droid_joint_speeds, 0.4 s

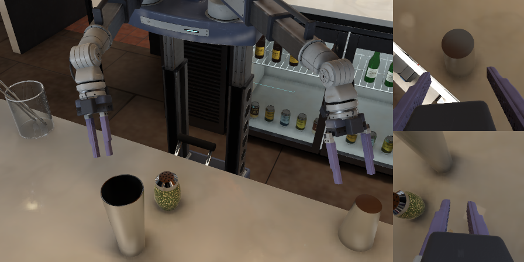R joints -19 111 157 15 -56 0, 789 143 1229, 45 38 -80, 32 -91 -25, 24. L joints 45 103 137 0 -54 0, 601 724 1227, 42 41 -81, 71 -71 0, 80. Torso joints 931. Camera 1365 682 1907, -70 -34 -63, -43 90 -1

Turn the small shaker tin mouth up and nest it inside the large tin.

[-0.01, 0.005, 0.005, -0.03, -0.04, 0.02, 0.70, 0.00, -0.002, -0.002, 0.00, 0.01, 0.00, 0.00, -0.100]
